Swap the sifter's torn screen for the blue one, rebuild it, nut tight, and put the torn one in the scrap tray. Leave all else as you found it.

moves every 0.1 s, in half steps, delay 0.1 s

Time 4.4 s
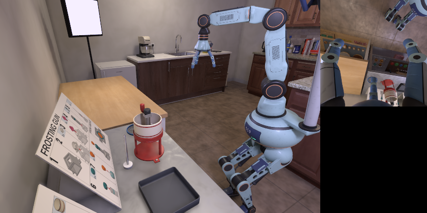C524 R565552525500600499518499402142t500418647i571541647m429541647e645489490

hold
B503501500
B510505500
B520509500
B530514500
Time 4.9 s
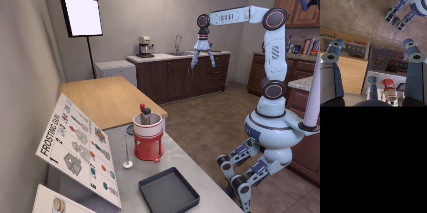C524 R563552523499600499518499402142t500418647i571541647m429541647e644489489

B540519500
B547522500
B553524500
B557526500
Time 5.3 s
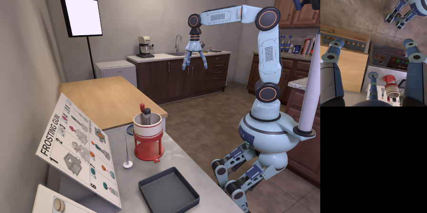C524 R547552512499600499518499402142t500418647i571541647m429541647e629489479

B560528500
B561529500
B560528500
B557526501
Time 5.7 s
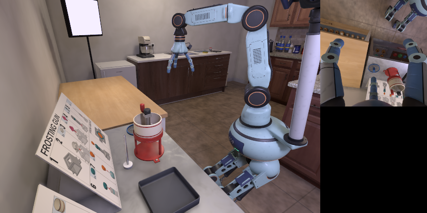C524 R523552495500600499518499402142t500418647i571541647m429541647e606489462

B552524501
B547522500
B540519500
B531514500
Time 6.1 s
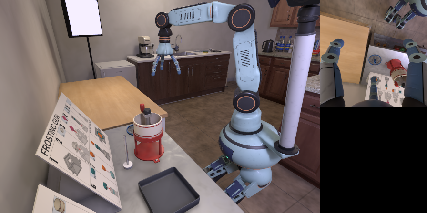C524 R503552480500600499519499402142t500418647i571541647m429541647e585489447

B521510500
B511505500
hold
hold
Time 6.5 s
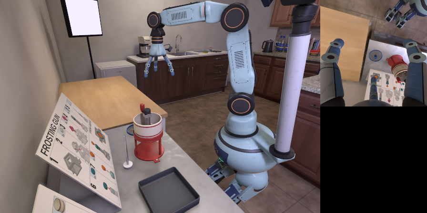C524 R496552475500600499519499402142t500418647i571541647m429541647e576489441

hold
hold
hold
hold
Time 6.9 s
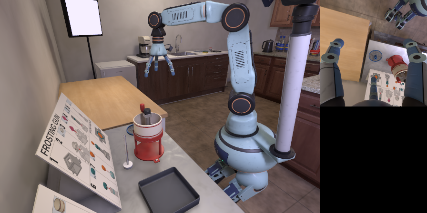C524 R497552476500600499519499402142t500418647i571541647m429541647e577489441

hold
R498500484500524500500t500512500i490494500m510494500
R493500462502548499500
R489498433502556499500t500511499i491495499m509495499
R487498413500556500500t500507499i491495499m509495499
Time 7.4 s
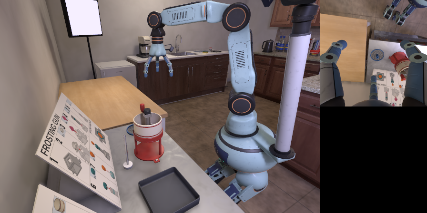C524 R496552472500600500501500400129t500428647i563536647m437536647e577489440

R484500401498556501500t500506500i490495500m510495500
R483500397498558501500t500505500i490494500m510494500
R482498395498558501500t500506500i489494500m511494500
R484498394498556501500t500507500i490494500m510494500
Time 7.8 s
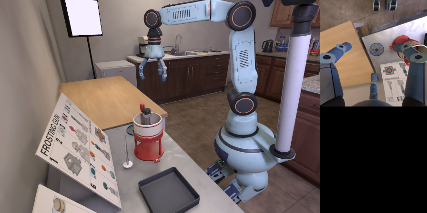C524 R493552452500600500459500409107t500436647i552530647m448530647e579489439

R484500394498556501500t500508500i490494500m510494500
R483500393498556501500t500508500i490494500m510494500
R482500395498556501500t500509500i490494500m510494500
R482498395498558501500t500509500i490494500m510494500
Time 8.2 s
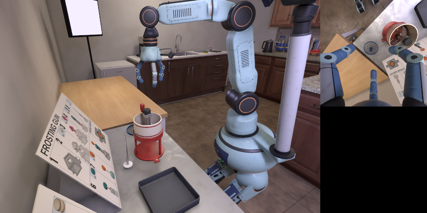C524 R490552432500600501429501430086t500444647i542524647m458524647e576490438

R483500397498558501500t500509500i490494500m510494500
R484504405498556501500t500512500i491495500m509495500
R489516433498556501500t500512500i495497500m505497500
R495524465498552501500t500512500i497498500m503498500
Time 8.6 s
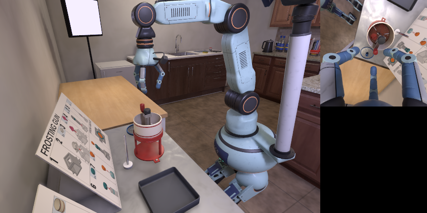C524 R487551409500600501406501466061t500455647i530517647m470517647e569492434

R499518487498532501500t500503500i495497499m505497499
R499508498498512501500t500513496i481489492m519489492
R498502501498502501500t500504499i495497498m505497498
Rt500516495i485491493m515491493
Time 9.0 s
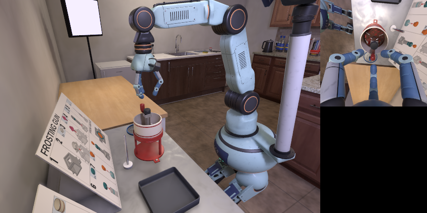C524 R486555402500600500400500495038t500468646i521512645m479512645e567493433

R500502500t500498502i510506504m490506504
R501514497i510506504m490506504
R502528495
R503542492
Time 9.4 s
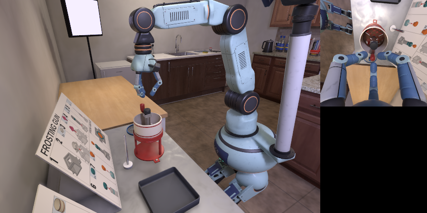C524 R486556402500600500400500495032t500473645i520511645m480511645e567493433

R503548492
R502546495
R501542497
R501536497
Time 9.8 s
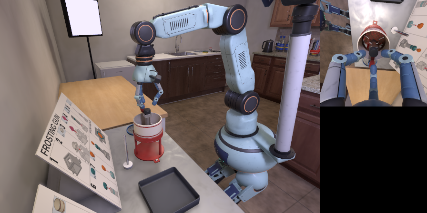C524 R486566401500600500400500495042t500471646i525514647m475514647e567493432

R502530499
R500516500
hold
R500500500
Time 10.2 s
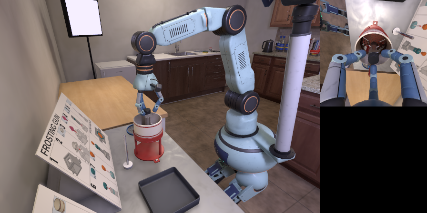C524 R486572400500600500400500495042t500471646i525514647m475514647e566493432

hold
Rt500505500i496498500m504498500
hold
Rt500505500i496498500m504498500
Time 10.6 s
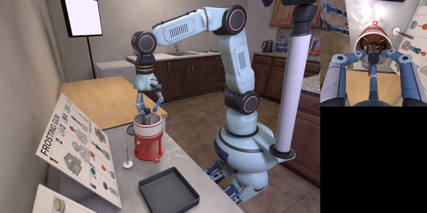C524 R486572400500600500400500495041t500472646i525514647m475514647e566493432

Rt500505500i496497500m504497500
Rt500505500i496497500m504497500
Rt500505500i496497500m504497500
Rt500505500i495498500m505498500
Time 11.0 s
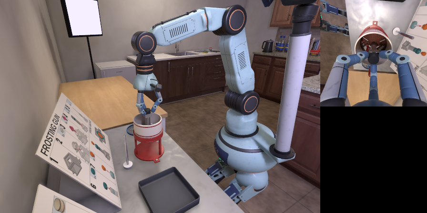C524 R486572400500600500400500495029t500478646i520511647m480511647e566493432

Rt500499500i495498500m501500500
Rt500501499i499500499m502499499
Rt500507497i492495496m509494496
Rt500513495i487493493m515491493
Ri487493493m515491492
R500500500500496500500i487493493
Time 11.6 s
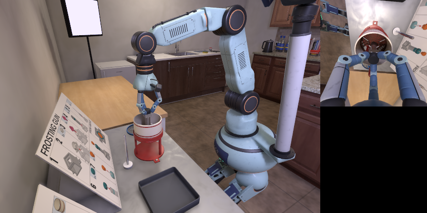C524 R486572400500600500400500495023t500480647i517509646m482510647e566493432

R500500500500472500500
R500500500500444500500
R500498500500432500500
R498498501500430500500t500511495i489490493m517494492
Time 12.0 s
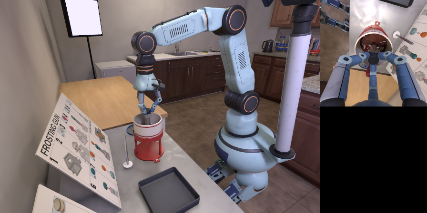C524 R486572400500600500403500475022t500481646i515511646m481508646e566493432

R498498501500430500500t500513494i489486492m520496491
R498498501500426500500t500515493i489484491m523497489
R498498501500412500500i489483491m525498489
R498498501500398500500i488483491m524497489
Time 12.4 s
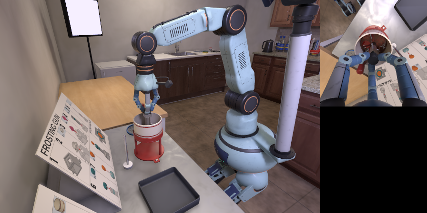C524 R487572400500600500429500429022t500481646i513512645m481506646e566493432

R499498498499390498500t500514493i487487491m519495491
R501498497499388498500t500515492i483488489m518492490
R501498497500388500500i481489489
R502498499500388500500
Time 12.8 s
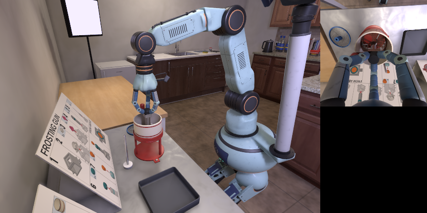C524 R486572401501600499501499400021t500481646i518508646m485510646e566493432

R502498499500388500500t500515493m517492491
R502498499500388500500
R502498499502390499500
R500498500502390499500
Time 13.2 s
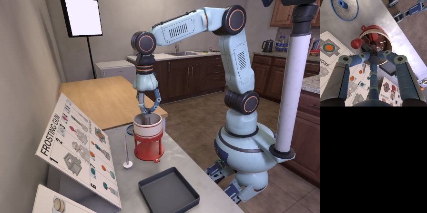C524 R486572401500600500575500433021t500481646i517508646m485509646e566493432

R500500500500388500500
R500500500500396500500
R500498500500434500500
hold
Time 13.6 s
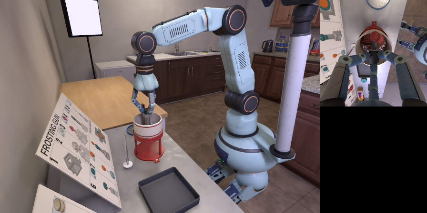C524 R486572400500600500600500508021t500481646i517508646m485509646e566493432

Rt500513494i484490491m514493492
Rt500511495i487491493m511494494
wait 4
R500498500
hold
hold
Rt500505498i493495497m506497498
Rt500499500i499500500m501500500
Rt500498500i502501500m498501500
Rt500496500i503502500m497502500
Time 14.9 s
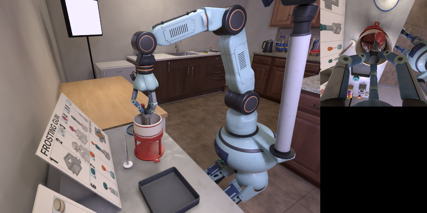C524 R486572400500600500598500518023t500480646i518509647m483510647e566493432

Rt500494500i505503500m495503500
Ri504503500m495503500
hold
Ri501501500m498501500
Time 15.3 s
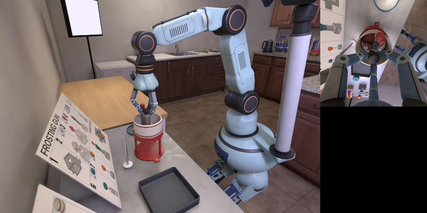C524 R486572400500600500598500518034t500475647i522512647m479512647e566493432

R500498500500524500500
R500492500500568500500
R500492500500600500500
R502496499500612500500
